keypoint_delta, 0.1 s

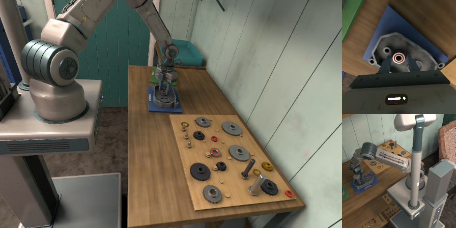R 38 515 906, 0 100 0, 74 0 -68, 44. Base. Camera 1341, 9 59 80, 99 -15 0

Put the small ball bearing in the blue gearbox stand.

R500490500 B500500500
